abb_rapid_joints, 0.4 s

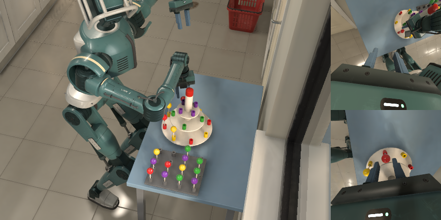R joints 84 9 -86 104 -101 94 -25, 378 43 128, 10 1 -99, 87 48 9, 36. L joints 114 83 -65 133 -59 96 -144, 294 259 353, 31 -29 -91, -42 -90 15, 44. Torso joints 334. Base. Camera 821 -1385 1577, -24 65 -72, 93 36 2
T_ROB_R: MoveAbsJ [83.7,9.5,-86.4,103.6,-101.2,93.6,-25.3], vmax, fine, tool0;
T_ROB_R: g_MoveTo 36.1;
T_ROB_L: MoveAbsJ [113.5,83.1,-65.5,133.3,-58.8,96.4,-143.8], vmax, fine, tool0;
T_ROB_L: g_MoveTo 44.1;
Set_torso [334.0];
Set_base [0.0,0.0,0.0];

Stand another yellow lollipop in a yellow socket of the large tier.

T_ROB_R: MoveAbsJ [83.7,17.4,-83.9,119.9,-97.8,96.9,-9.2], vmax, fine, tool0;
T_ROB_R: g_MoveTo 41.1;
